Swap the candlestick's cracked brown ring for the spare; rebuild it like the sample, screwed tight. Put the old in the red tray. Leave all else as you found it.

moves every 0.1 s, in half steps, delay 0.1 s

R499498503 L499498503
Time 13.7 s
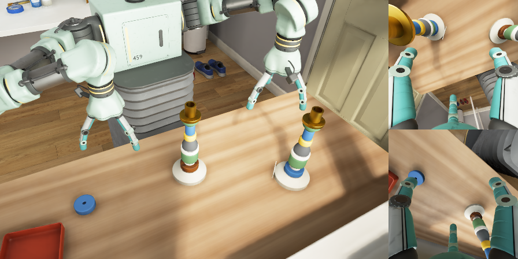C543 R445640395500600500586500551142t500418647i571541647m429541647e379600384 L557617413500600500414500449142t500582647i571459647m429459647e572569482

R499492503 L499494503
R499480503e502484499 L499482503e498486494
R501464502e502466499 L499464503e498468494
R501444502e503448498 L499444503e497450495
R499432503e504438499 L499430503e494440494
R499432503e504440499 L499432503e494440494
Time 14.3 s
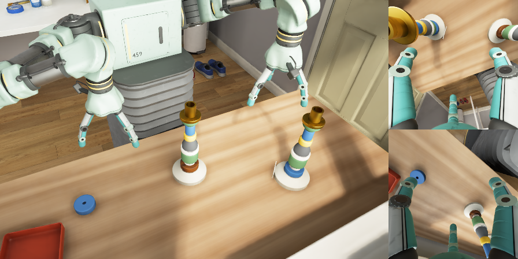C543 R445635394500600500586500551142t500418647i571541647m429541647e379596384 L557613413500600500414500449142t500582647i571459647m429459647e571565482

R499434503e504440499 L499434503e494442494
R499444503e503448498 L499444503e497448495
R499446503e502448499 L499446503e499450496
R499444503e502446499 L499444503e499446496
R499442503e502444499 L499442503e499446496
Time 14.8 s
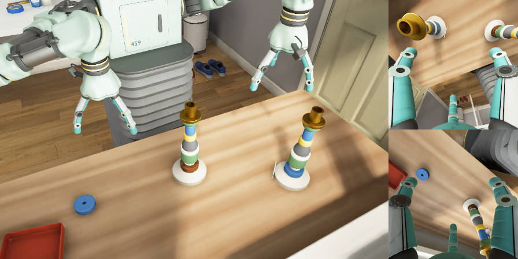C543 R445623395500600500586500551142t500418647i571541647m429541647e379584384 L557601413500600500414500450142t500582647i571459647m429459647e571554482

R499450503e502450499 L499450503e501450494
R499466503e502464499 L499466503e501466494
hold
hold
hold
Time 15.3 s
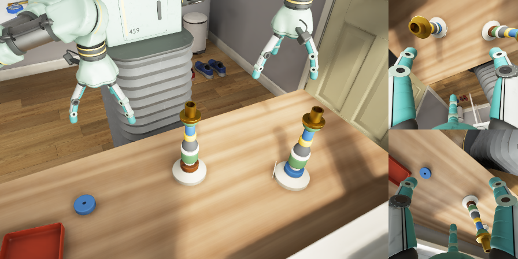C543 R445615395500600500586500551142t500418647i571541647m429541647e378576384 L557593413500600500414500449142t500582647i571459647m429459647e572545481

hold
hold
B501498498
B505492490
B510484480
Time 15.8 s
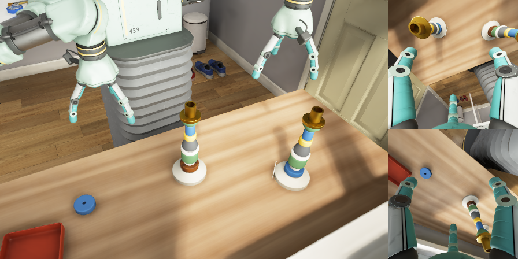C543 R444615394500600500587500550142t500418647i571541647m429541647e377575384 L556592412500600500413500450142t500582647i571459647m429459647e571545479

L495498496 B511482477
B507488486
hold
hold
hold
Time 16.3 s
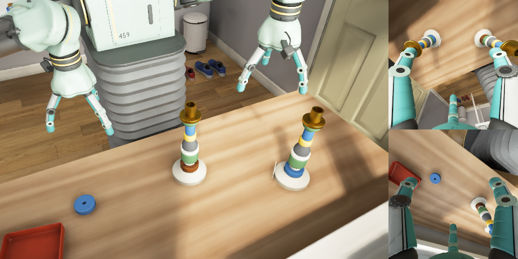C543 R434616387501600501589499546142t500418647i571541647m429541647e368575382 L547593399501600501411501454142t500582647i571459647m429459647e566545468

hold
hold
hold
hold
hold
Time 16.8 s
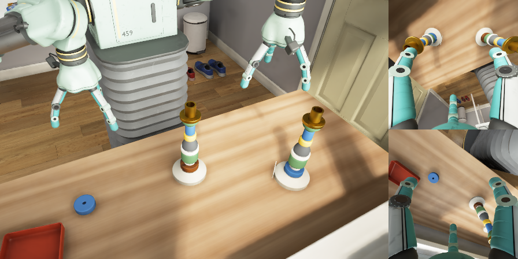C543 R436615388500600500589500546142t500418647i571541647m429541647e369575382 L549593401500600500411500454142t500582647i571459647m429459647e567545469

hold
hold
hold
hold
hold
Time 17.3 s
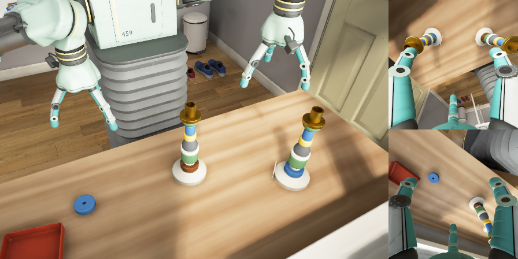C543 R436615389500600500589500546142t500418647i571541647m429541647e369575382 L549592402500600500411500454142t500582647i571459647m429459647e567545469

hold
hold
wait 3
L501496504
L500494507
hold
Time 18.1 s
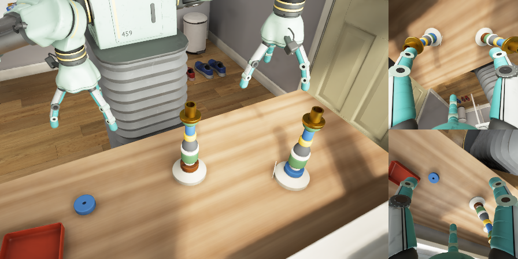C543 R436615389500600500589500546142t500418647i571541647m429541647e369575382 L549592402500600500411500454142t500582647i571459647m429459647e567545469

hold
hold
L499498503
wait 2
R521490506500506500500t500507500i494496500m506496500 L494510506502494503500t500492500i493504500m507504500
R544482509500514500500t500512500i490494500m510494500 L488522511504486507500t500488500i489506500m511506500
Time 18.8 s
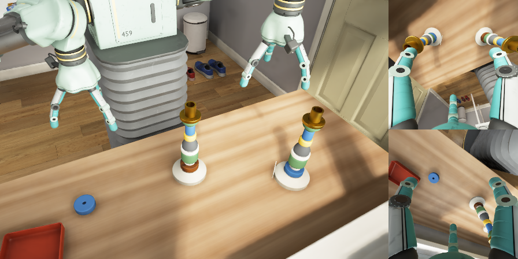C543 R436615389500600500589500546142t500418647i571541647m429541647e369575382 L549592402500600500411500454142t500582647i571459647m429459647e567544470

R577470511500526500500t500511500i490495500m510495500 L478540517506474513500t500489500i490506500m510506500
R603464513500534500500t500509499i491495499m509495499 L473552521508466516500t500492500i491505500m509505500
R620458518500540500500t500506500i491495500m509495500 L468560524508460519500t500494500i492505500m508505500
R629456520500544500500t500505500i491494500m509494500 L466564525509458521500t500495500i497502500m503502500
R633460522500544500500t500505500i490494500m510494500 L462564526507456522500t500494500i497502500m503502500
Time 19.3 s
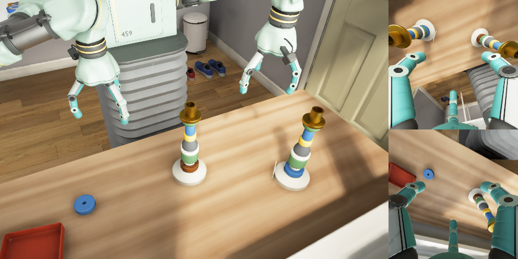C543 R450610390500600501595500531114t500434647i556532647m444532647e384573378 L544600404492600504420496440114t500566647i556468647m444468647e570551469

R634466521499546498500t500507500i490494500m510494500 L461564524506456523500t500503500i496502500m504502500
R637478522499544498500t500508500i490494500m510494500 L461564524504456524500t500499500i490506500m510505500
R636488520499546498500t500508500i490494500m510494500 L461564521504456524500t500497500i499500500m501500500
R636498520500544500500t500508500i495498500m505498500 L463564520502456525500t500495500i497502500m503502500
R632504518500542500500t500508500i496498500m504498500 L463564520501456523500t500498500i504498500m496498500
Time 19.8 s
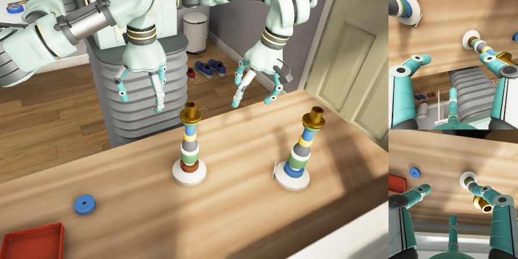C543 R479605394500600500600500498081t500446647i540523647m460523647e417569378 L536614409475597502444487418101t500561647i549471647m451471647e576568473

R615506517499536498500t500508500i496498500m503498500 L462562518499456524500
R591506514497530499500t500501500i498498500 L462562518497456524500
R557504510499520498500t500504499i492495498m508495498 L462560518497456524500
Rt500505500i499499500m501499500 L462560518494456523500
L463558517494456523500
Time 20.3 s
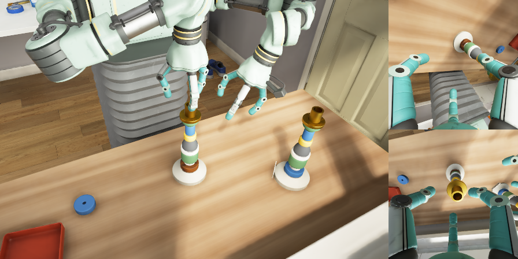C543 R498606397499600500597501477066t500454646i533519646m467519646e434570383 L529626412460591491473480406105t500561647i552470647m448470647e581584481

Rt500501500i501501500m499501500 L464560514493458522500
Rt500502500i501501500m499501500 L467558515491458523500
L467560515490456521500
L468558517488456522500
L468558517487456521500
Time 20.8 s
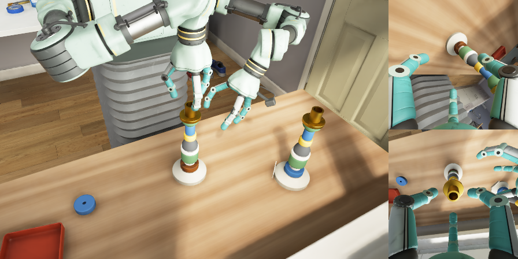C543 R499606397500600500597500476065t500459647i535520646m465520646e434570383 L522638414453584474505473404105t500561647i552470647m448470647e583599492

L466558513486458522500
L461560507484458520500
L452564493484462520500
L444564477483468518500
L443556466484478516500
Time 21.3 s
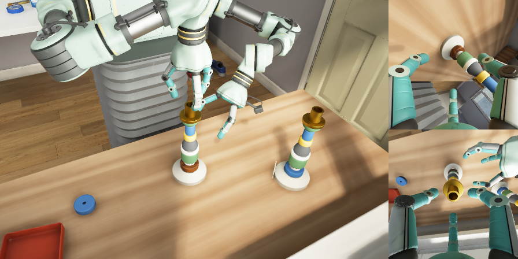C543 R499606397500600500597500476065t500459647i535520647m465520647e434570383 L516650414452574453535466412105t500561647i552470647m448470647e580614502

L449544460486488512500
L465526468
hold
hold
hold
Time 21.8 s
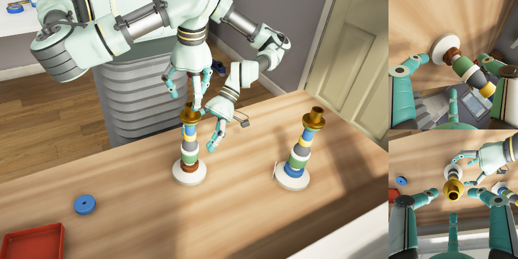C543 R499606397500600500597500476065t500459647i535520647m465520647e434570383 L508657408451567444543463418105t500561647i552470647m448470647e576622499

hold
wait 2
L496498501
R494494502 L494498499
hold
hold
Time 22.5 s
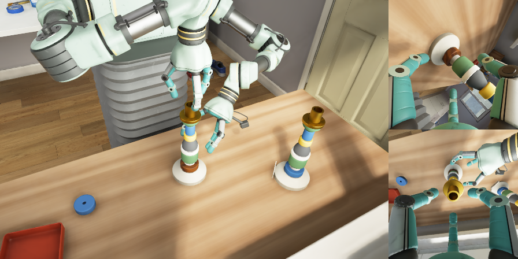C543 R499606397500600500597500476065t500459647i535520647m465520647e434570383 L508658407451567444543463418105t500561647i552470647m448470647e575622499

hold
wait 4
R498520501t500508500i493496500m507496500 L486508486t500490500i494503500m506504500
R500540500t500512500i490494500m510494500 L475518473t500487500i490505500m509506500
R500554500498500501500t500512500i490494500m510494500 L467528462501500502500i490505500m509505500
R499554498t500512500i490494500m510494500 L466534460i490506500m510505500
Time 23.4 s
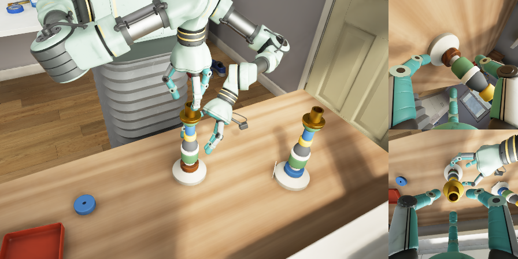C543 R499608397500600500597500476053t500466647i530517647m470517647e434571383 L507659406451567444543463418092t500552647i547473647m453473647e574624497

R500538500t500512500i490494500m510494500 L474534472t500497500i491505500m510505500
R498520501t500508500 L483532485t500497500i496503500m504502500
Rt500503499i495497498m505497498 L492528496t500495500i496502500m504503500
Rt500506497i493496496m507496496 L496526501t500495500
Rt500507496i492495495 L497518499t500498499i497502499m504502499
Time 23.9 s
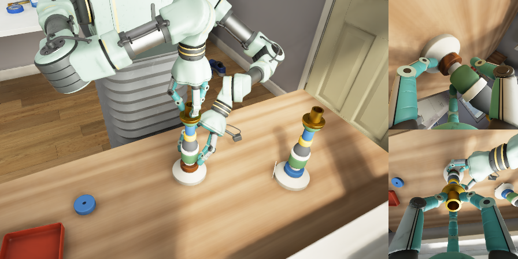C543 R499615397500600500597500476027t500479647i519511647m482510647e434576382 L502665400451567444543464418071t500545647i537479647m463478647e570628492

Rt500504498i496497498m504498498 Lt500494499i494504499m508505498
Rt500505498m505498498 Lt500498500i504499502m500500499
Ri495497498m506497498 Li506498502m498499500
Rt500507497i494496497m507497497 Li508497503m496498501
Li508497503m498499501
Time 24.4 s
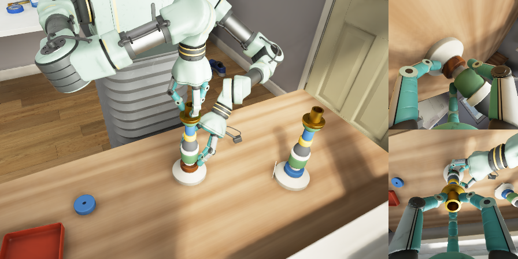C543 R499615397499600499597500476025t500479646i518510646m482510646e434577382 L503667401451568445543464418060t500540647i530482644m466480646e569629492

Rt500506497i495496497m506497497 Li509496504
Rt500510495i489493494m511494494 Li510496504
R498498501500498500500t500512495i487491493m514492493 Li511496504
R497498499500496500500t500514494i485490492m516491492 Li511496504
Rt500516493i483489490m518490490 Li512495504
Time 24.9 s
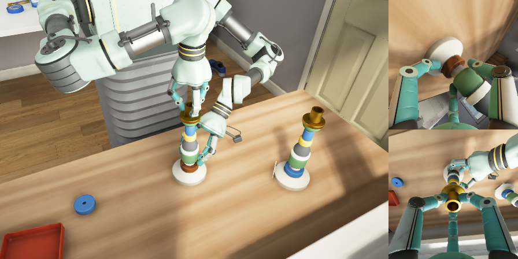C543 R499615397499600499597500476024t500480646i517510645m483509645e434577382 L503667401451568445543464417062t500540647i531481645m465480647e569629492

R497498499501494497500t500512495i488491494m514493493 Li513495504
R497498499501492497500 Li514495503
R497498499502480499500 Li515495503
R498498501500468500500 Li515494503
R498498501500456500500 Li516494503
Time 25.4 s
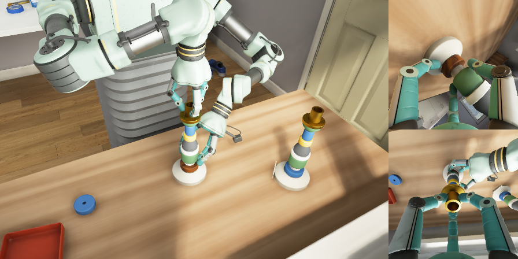C543 R499615397500600500599500485024t500480646i517510645m483509645e433576382 L503667401451568445543464417063t500540647i532481646m465480647e569629492

R498498501500450500500 Li517494503
R497498499500448500500t500513494i487490492m515492492
R497498499500446500500t500515493i484489491m517491491e500494500 Li518493503
R497498499500436500500t500517492i482488489m519490489 Li518493502
R497498499500422500500t500512494i488491493m513493493 Li519493502
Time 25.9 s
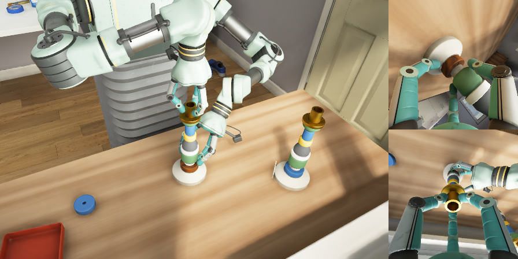C543 R499615397500600500599500516024t500480646i517510645m483509645e433574382 L503667401451568445543464417063t500540647i532481646m465480647e569629492

R497498499500398500500 Li519493502
R497498499500376500500 Li519493502
R497496499500362500500t500512495 Li520493502
R497498499500354500500
R497498499500352500500 Li521492502
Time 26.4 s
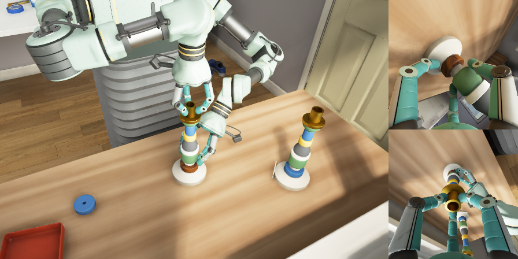C543 R499615397500600499562501578024t500480646i517510645m483509645e432570382 L503666401451568445543464418064t500540647i533480646m465480647e569628492

R497498499500352500500
R497496499500352500500e498472504 Li521492502
R497496499500358500500 Li522492502
R497498499500394500500
hold
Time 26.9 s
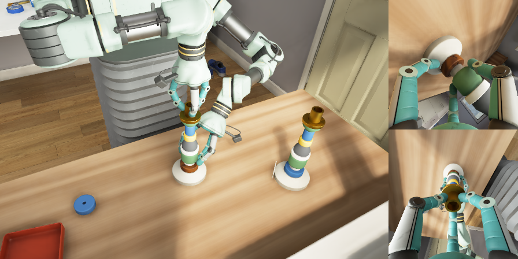C543 R499615397500600499471501596024t500480646i517510645m483509645e431563382 L503666401451567445543464418064t500540647i533481646m465480647e569629492

Li523491502
Li523491501
hold
Li524491501
Rt500509496i491492495m510494495
R497498499500502500500t500503499i497497499m503498499
R497498499500504500500t500499500i501500500m499500500 Li524491501
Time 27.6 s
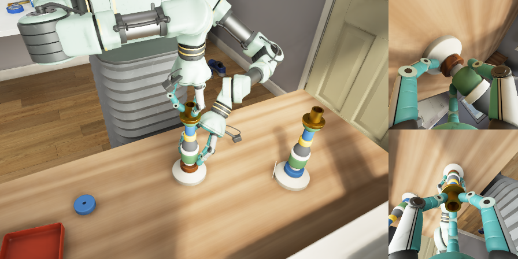C543 R499615397500600499454501589024t500480646i517510645m483509645e430562383 L502666401451567444543463418064t500540647i534480646m465480647e569629492

R497498499500506500500t500498500i502501500m498501500
R497498499500506500500t500497500i503502500m497501500
R497498499500506500500t500496500i503502500m497502500 Li524490501
R498498501500508500500t500494500i505503500m495504500
R498498501500508500500m495504500
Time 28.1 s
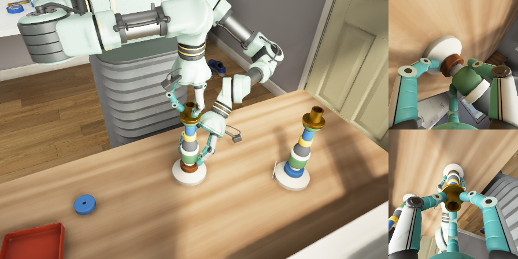C543 R499615397500600499457501590032t500476646i521512646m480511646e430562383 L502666401451567444543463418065t500540647i534480646m465480647e569629492

R498498501500512500500i504502501m496503501 Li525490502
R497498499500528500500t500498501
R499498498502550499500 Li525490501
R499500498502580499500
R497500499500606500500i500501500 Li525490501
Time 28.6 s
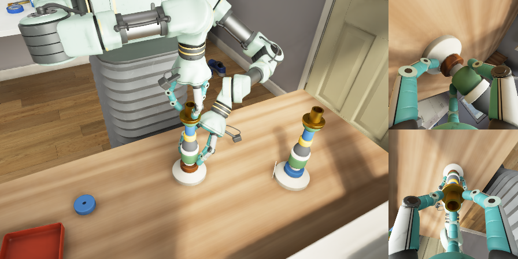C543 R499615397500600499469501595043t500470647i526514647m475515646e431563383 L502666401451567444543463418065t500540647i535480646m465480647e569629492

R497500499500622500500
R497498499500630500500
R497498499499634498500e508538497
R497498499499636498500 Li526490501
R497500499500636500500
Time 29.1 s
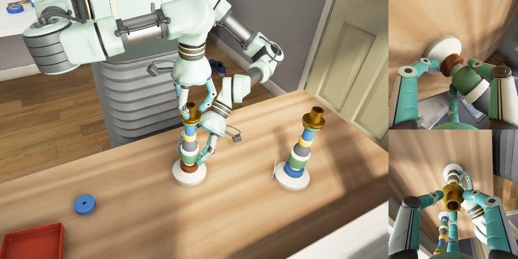C543 R499615397500600500544500590044t500470647i526515647m474515647e431567382 L502666401451567444543463418065t500540647i535480646m465480647e569629492

R497500499500636500500
R497498499500636500500
R497498499500636500500
R497498499499636498500
R497500499499628498500
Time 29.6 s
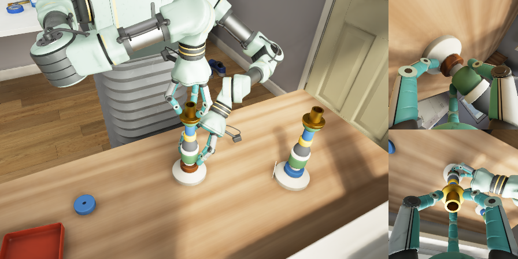C543 R499615397500600499598500520044t500470647i526515647m474515647e433574382 L502666401451567444543463418065t500540647i535480646m465480647e569628492

R497498499499594498500
R498498501502556499500
Li527489501
hold
R497500499500502500500
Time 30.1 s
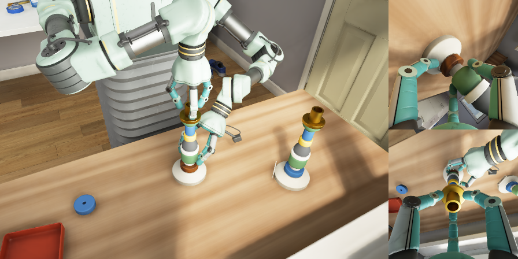C543 R499615397500600500592500462044t500470647i526515647m474515647e434578382 L502666401451567444543463418065t500540647i535480646m465480647e569628492

hold
Rt500505500i496497500m503498500
R498498497500498500500t500513500i490494500m510494500 Li527489500
R498498497t500512500i489494500m510494500
R498498497500496500500t500503499i496498499m504498499
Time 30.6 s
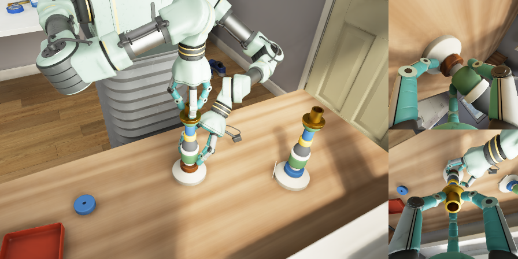C543 R499615397500600500592500461030t500478647i520512647m480512647e434578382 L502666400451567444543463418065t500540647i535480647m465480647e569628492

R498498497500496500500t500506496i494496496m507496496
R498500497500494500500t500510495i489493494m511494494
Rt500507497i492495496m507496496
R499498498500496500500
R499498498500496500500t500507497m507496497
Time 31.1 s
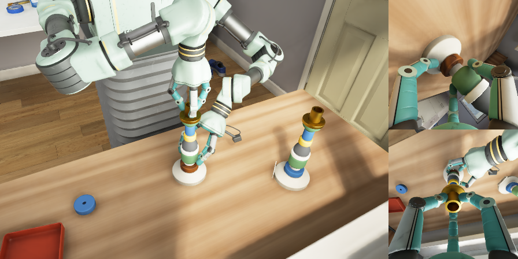C543 R499616397500600500593500464026t500479646i518510646m482510646e434578382 L502666400451567444543463418065t500540647i535480647m465480647e569628492

R499498498500496500500t500508497i491494496m508495497
R497496499500488500500t500509496i490494495m510494496
R497496499500452500500t500510496i489493495m510494495
R497498499500410500500
R497498499500376500500
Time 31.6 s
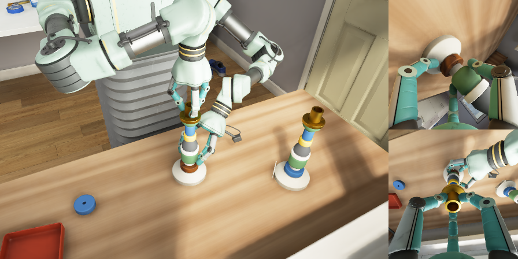C543 R499615397499600500597501476025t500479646i518510646m482510646e434577382 L502666400451567444543463418065t500540647i535480647m465480647e569628492

R497496499502360499500e492474498
R496496498502354499500
R498498497502352499500
R499496498500350500500
R499496498500350500500
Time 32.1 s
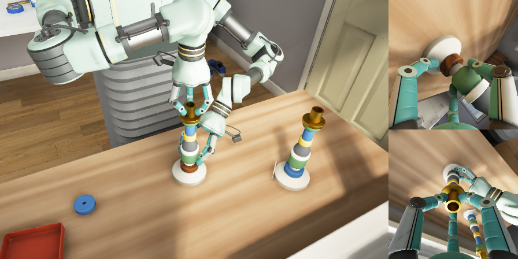C543 R499615397500600500577500564025t500480646i518510646m482510646e432572382 L502666400451567444543463418065t500540647i535480646m465480647e569628492

R499496498500350500500 Li527489500
R499498498500352500500
R499496498500352500500
R497496499500350500500
R497496499500350500500t500509496i490492494
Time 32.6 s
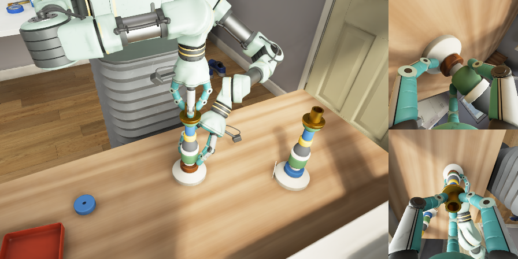C543 R499615396500600500489500599025t500480646i517511646m482510646e431564382 L502666400451567444543463418065t500540647i535480646m465480647e569628492

R497498499500350500500e498478504
R498498501500350500500
R498496501502350499500
R498496501500350500500
R497496499500352500500
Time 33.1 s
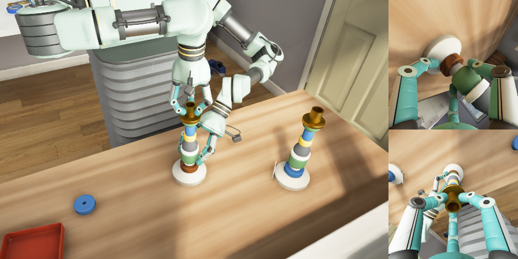C543 R499615396500600500410500544025t500480646i517510646m482510646e430559383 L502666400451567444543463418065t500540647i535480646m465480647e569629492

R497496499500352500500
R498496501501350502500
R497496499501350502500
R497496499500350500500
R497496499500350500500
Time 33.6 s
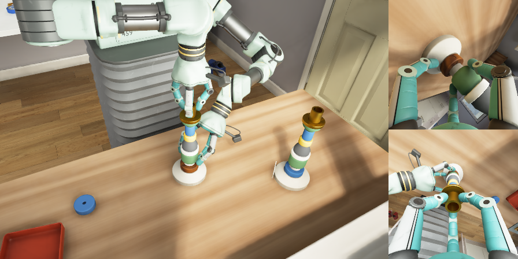C543 R499615396500600500420499440025t500480646i517510646m481510646e430553385 L502666400451567444543463418065t500540647i535480646m465480647e569629492

R497496499500350500500
R497496499500350500500e502490503
R497496499500350500500
R497496499500350500500i491491495m511495495 Li527488500
R497496499500350500500
